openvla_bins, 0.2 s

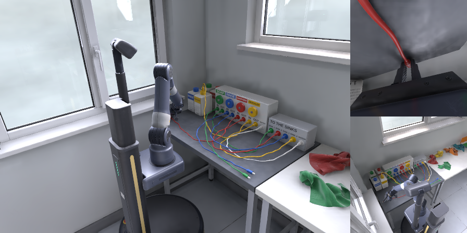R -36 -1 1895, -26 43 86, -89 24 -39, 14. Base. Camera 812, -6 -90 -42

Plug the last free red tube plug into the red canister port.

128 122 125 128 128 128 0 128 128 128
